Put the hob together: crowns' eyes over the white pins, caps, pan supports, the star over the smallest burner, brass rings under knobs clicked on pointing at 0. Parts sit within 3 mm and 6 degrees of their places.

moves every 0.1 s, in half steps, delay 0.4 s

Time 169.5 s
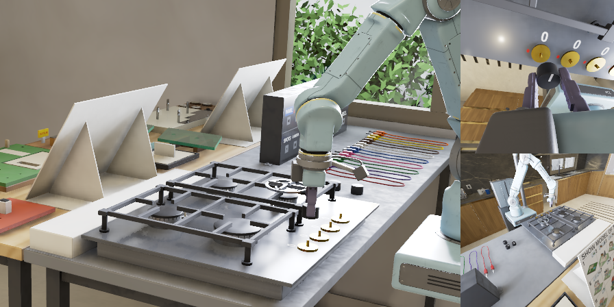C514 R546617609501600500502499600032e598507628

hold
hold
hold
R500522500
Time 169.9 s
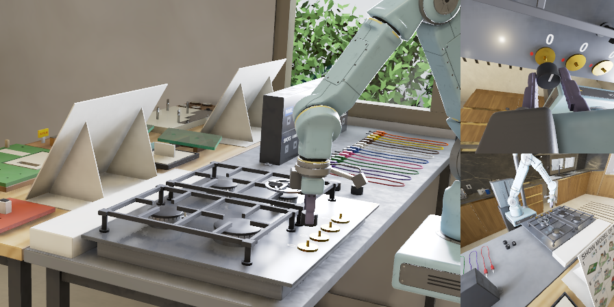C514 R545620608500600500502500600032e597509627

R502542499
R502546499
R503536501
R501530502
R500526500
R500524500
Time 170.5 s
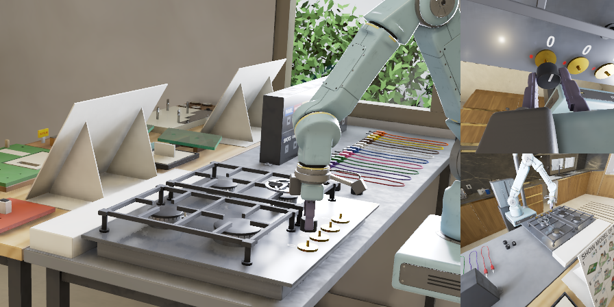C514 R545624608500600500502500600032e594510625

R500520500
hold
R500520500
hold
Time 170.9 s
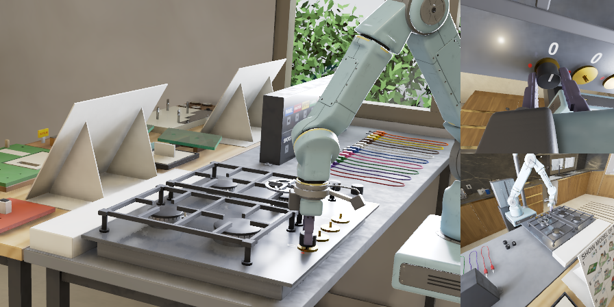C514 R546631608500600500502500600032e590514624

hold
R500514500
R500510500
R500504500
R500498500
hold
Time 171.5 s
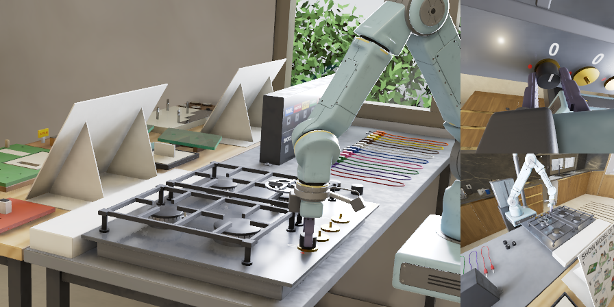C514 R546631608500600500502500600032e589514623

hold
R500498500500500500511
hold
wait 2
R500498500
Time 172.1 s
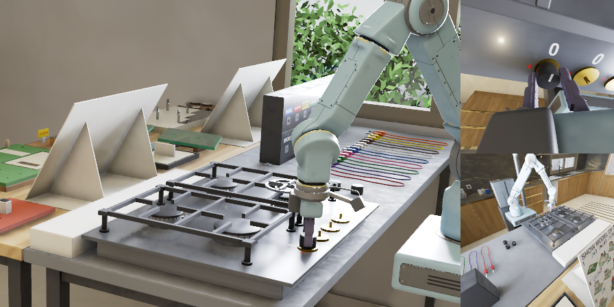C514 R546631608500600500502500600032e590514624

R499496498
R500490496
R502472499
R503452512e533476514
R508444547500496500500
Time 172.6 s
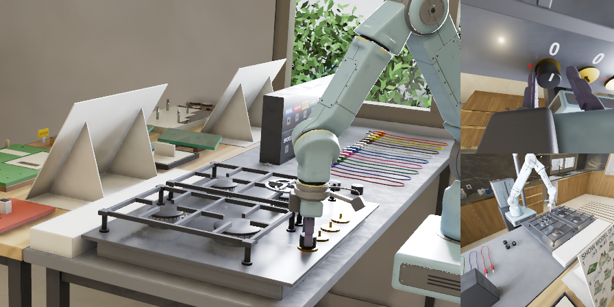C514 R546631608500600500502500600043e590514624

R518448582500494500500
R523462608500494500500
R526478618500492500500
R525492621499490498500
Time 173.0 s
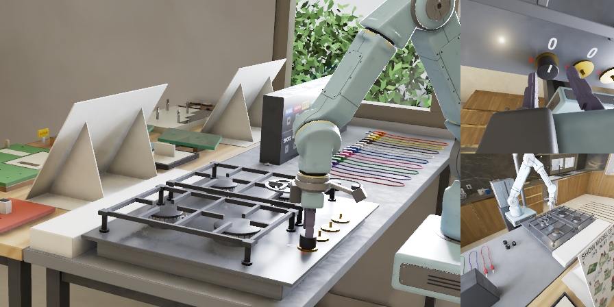C514 R546625609500600500502500600043e594511625

R527498624499490498500
R528500623502492499500
R529500621502492499500
R527500620500490500500
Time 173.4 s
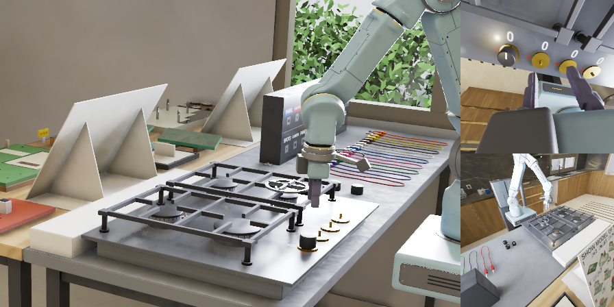C514 R550616630500600500496500600043e602503639

R526500623500490500500
R527500624500492500500
R527500624502492499500
R526500623502490499500e497506546
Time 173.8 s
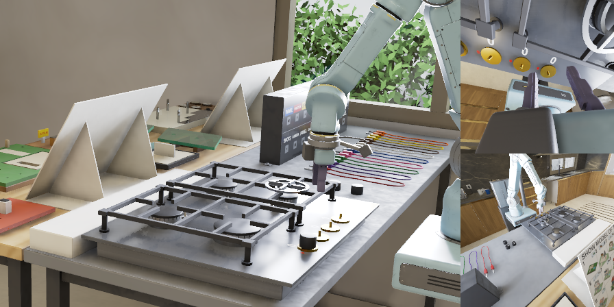C514 R556616657500600500489500599043e605500652

R528502622500490500500e494508549
R528504623500492500500
R526506623500492500500
R526514623500490500500
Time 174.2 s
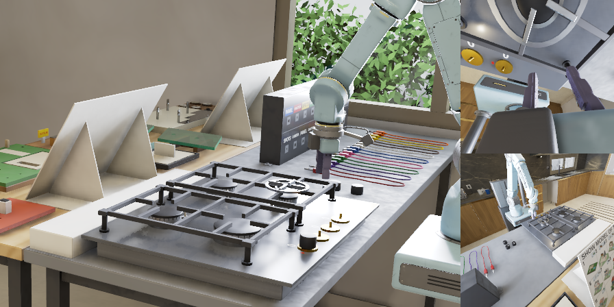C514 R561616684500600500483500599043e606500664

R527528620501490502500
R527542615503492501500
R524552610502494499500
R520554596500494500500
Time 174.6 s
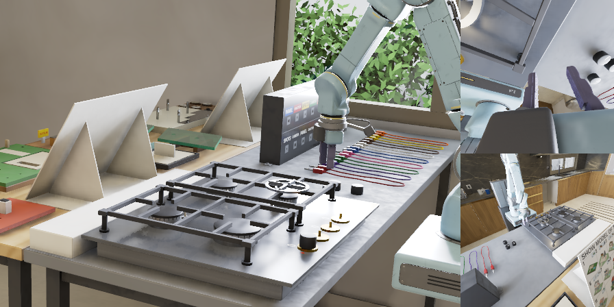C514 R567617711500600499476501597043e604503676

R518552582500496500500
R512544554
R503536525
R501520506503498501500
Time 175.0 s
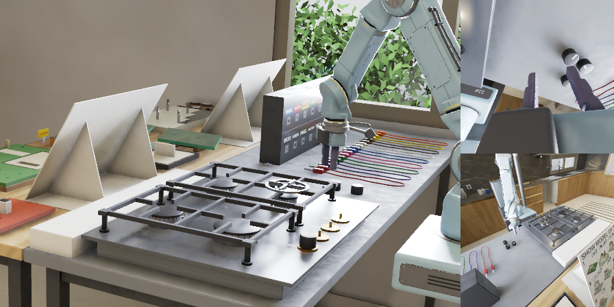C514 R572625737500600500470500595043e600511694

hold
R499500498500500500500
hold
hold
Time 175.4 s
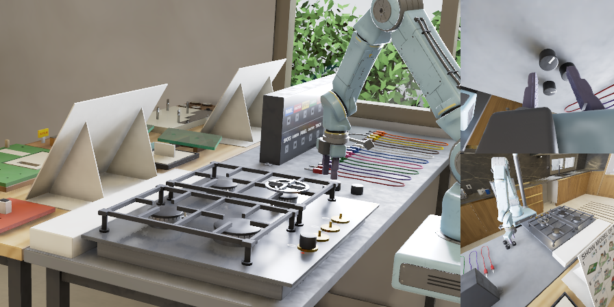C514 R575635749500600499468501595043e598519707

hold
hold
hold
R499514498
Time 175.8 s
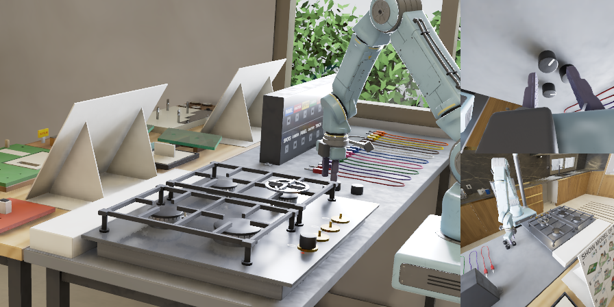C514 R575636749500600500468500595043e598519707

R497526499
R497530499
R499526498
R499524498
R500520500500500500460
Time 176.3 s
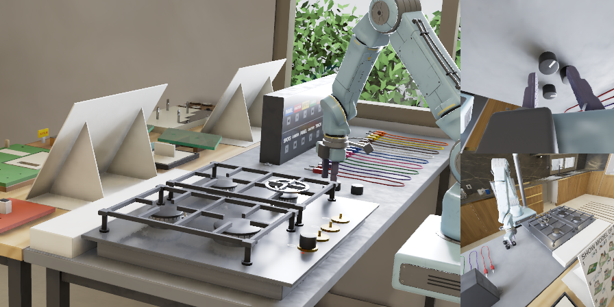C514 R575638749500600500468500595043e598520708

R499510503500500500460
R500504504500500500460
R500500504500500500465
hold
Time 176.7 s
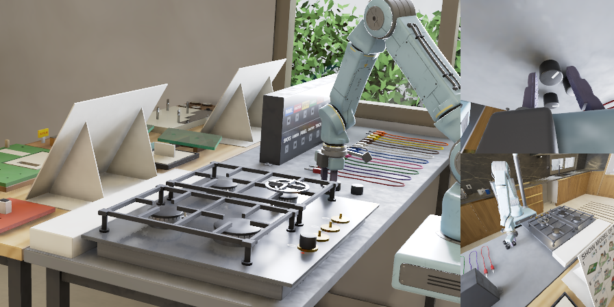C514 R574644749500600500468500595043e595523711

hold
hold
hold
hold
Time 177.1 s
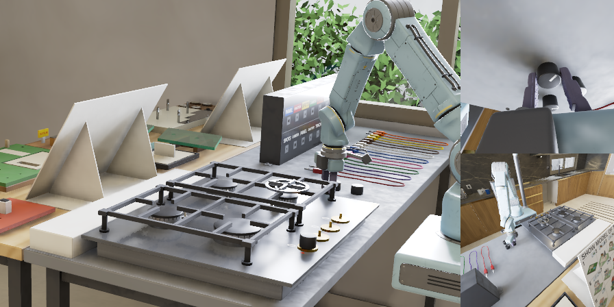C514 R574644750500600500468500595033e595524712

R498476496
R497450488
R494434459e510452440
R488428431
R483424411
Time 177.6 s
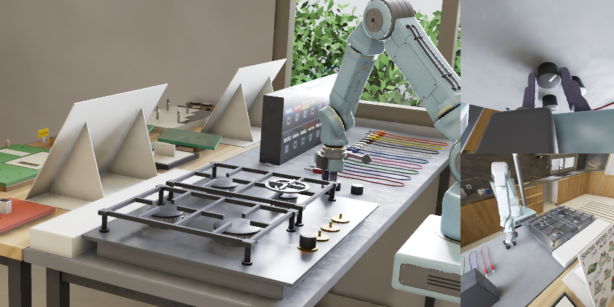C514 R574644750500600500468500595033e595524712

R483424402
R482436398500500500500
R480444390
R478458387
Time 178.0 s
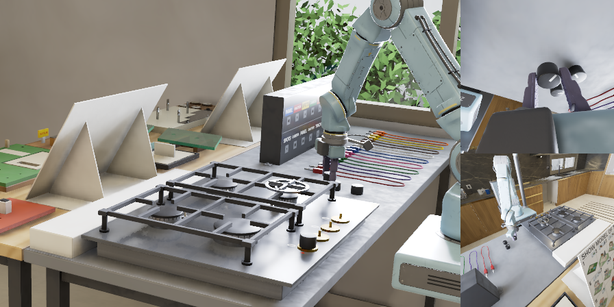C514 R573632741500600500468500595033e598515700

R478472385
R476486381
R476494377
R477498378
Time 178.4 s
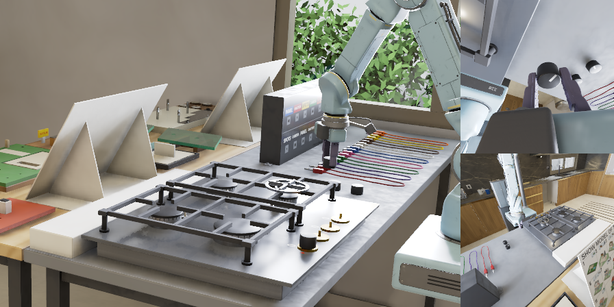C514 R569617719500600500468499595033e605503680

R477500378
R479500378
R479500378
R481500379
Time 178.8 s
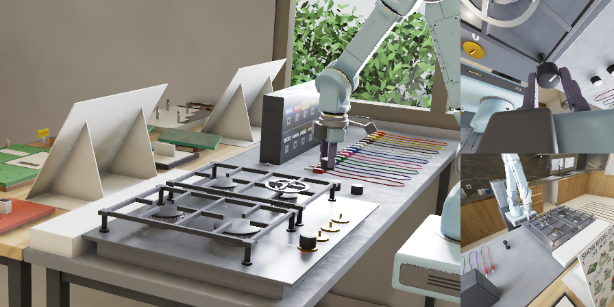C514 R565613692500600500468500595033e610499667

R482502374
R481504377
R480508381
R483514391e476514447
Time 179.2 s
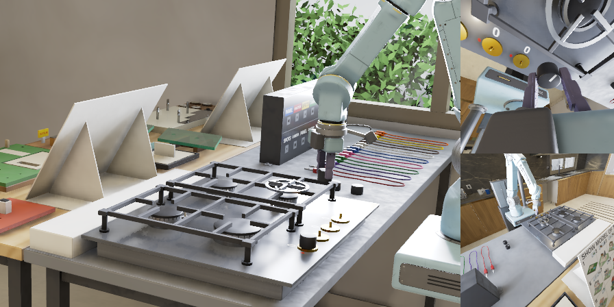C514 R560613666500600500468500595033e610498657

R483520406
R488524441
R496528471
R498518490
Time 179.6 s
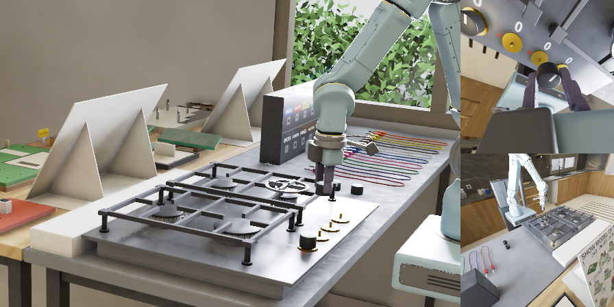C514 R556614639500600500468500595033e607500647

R499506498
hold
hold
hold
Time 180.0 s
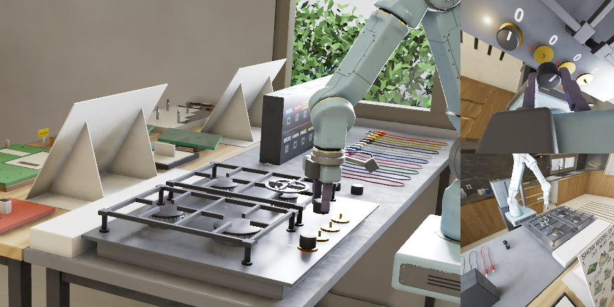C514 R554619624500600500468500595033e601503639

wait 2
R500514500
R500530500500502500500
R500536500
R502532499500502500500
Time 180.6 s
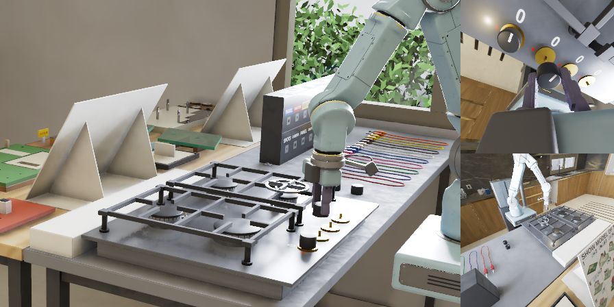C514 R554620624500600500468500595033e601503639

R502524499
R500520500
hold
R500502500
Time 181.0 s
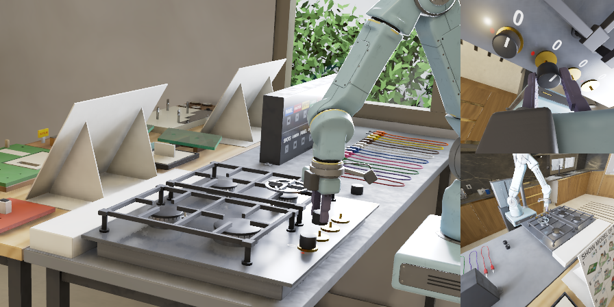C514 R554625624500600500469500595033e597506637

hold
hold
R500510500
R500520500
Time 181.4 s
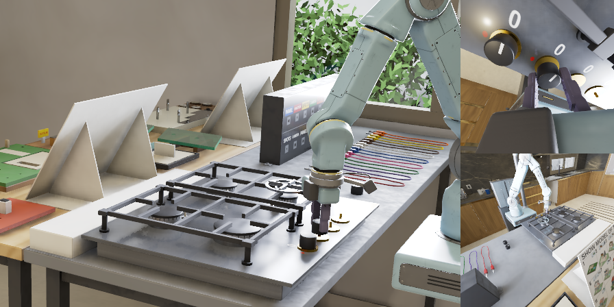C514 R554629624501600500469500595033e593508636

R500524500
R500518500
R500518500
R500518500500500500500
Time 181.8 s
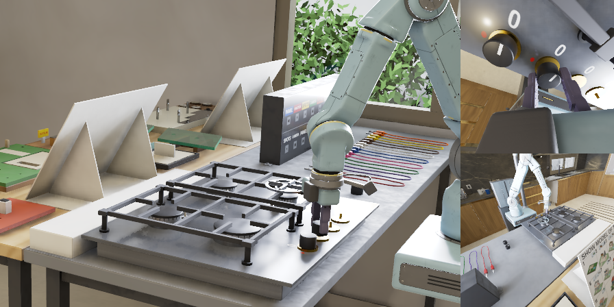C514 R554630624500600500469500595033e593508636

hold
hold
R500514500
R500510500
